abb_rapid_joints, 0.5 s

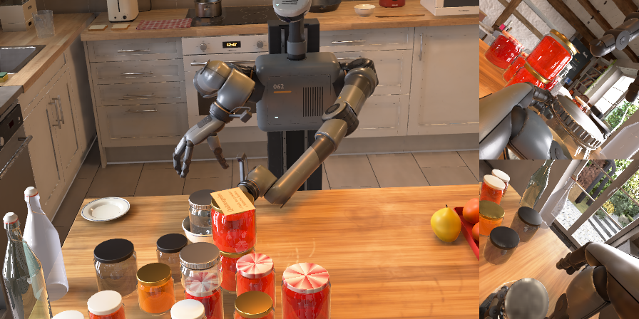R joints 101 38 -61 27 -136 105 -107, 728 -290 208, 0 0 -100, 25 -97 0, 96, tips 17 -10 122, 28 100 125, 6 104 125, -18 104 121. L joints 88 -1 -106 31 -28 -25 -134, 743 -286 90, 38 -92 -13, -92 -37 -11, 80, tips 18 2 124, 28 -95 125, 6 -95 125, -17 -92 121. Torso joints 565. Camera 2185 -159 910, -91 -2 -42, 0 100 -4
T_ROB_R: MoveAbsJ [100.7,38.0,-60.8,27.0,-135.8,104.7,-106.6], vmax, fine, tool0;
T_ROB_R: g_MoveTo 95.7;
T_ROB_R: Set_thumb [16.9,-10.0,122.4];
T_ROB_R: Set_index [28.4,99.9,125.4];
T_ROB_R: Set_middle [5.6,104.5,124.8];
T_ROB_R: Set_ring [-17.7,103.9,121.1];
T_ROB_L: MoveAbsJ [87.5,-1.3,-105.8,31.4,-28.2,-25.2,-134.1], vmax, fine, tool0;
T_ROB_L: g_MoveTo 80.3;
T_ROB_L: Set_thumb [18.1,2.0,123.8];
T_ROB_L: Set_index [28.0,-95.0,124.7];
T_ROB_L: Set_middle [5.6,-94.5,124.7];
T_ROB_L: Set_ring [-16.6,-91.6,121.1];
Set_torso [564.5];

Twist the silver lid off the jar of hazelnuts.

T_ROB_R: MoveAbsJ [98.9,36.6,-61.0,26.0,-135.7,102.6,-105.4], vmax, fine, tool0;
T_ROB_R: g_MoveTo 94.9;
T_ROB_R: Set_thumb [16.9,-9.0,123.4];
T_ROB_R: Set_index [28.9,103.1,124.0];
T_ROB_R: Set_middle [5.6,103.5,124.8];
T_ROB_R: Set_ring [-18.0,103.8,121.1];
T_ROB_L: MoveAbsJ [87.5,-1.1,-105.7,31.8,-28.1,-25.3,-134.3], vmax, fine, tool0;
T_ROB_L: g_MoveTo 65.4;
T_ROB_L: Set_thumb [19.1,-39.0,120.8];
T_ROB_L: Set_index [26.0,-71.3,125.0];
T_ROB_L: Set_middle [4.6,-83.4,124.5];
T_ROB_L: Set_ring [-16.6,-84.7,121.1];
